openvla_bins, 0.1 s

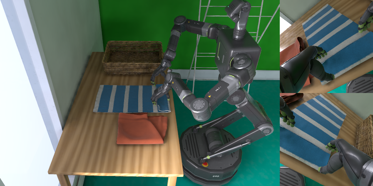R 150 -73 1749, 23 84 49, -97 19 12, 76, tips 15 2 124, 21 92 125, 3 93 126, -13 93 122, -27 94 107. L 146 47 1599, 24 69 69, 97 -15 -19, 76, tips 15 -1 124, 21 -93 125, 4 -92 125, -13 -92 122, -27 -93 108. Base. Camera 1080, 0 -78 -62

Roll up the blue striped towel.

130 128 128 128 126 133 219 128 130 128 128 126 128 128 126 128 128 126 127 128 127 128 131 127 129 130 123 130 216 128 126 128 128 129 128 128 130 128 128 130 128 127 129 129 128 128 128
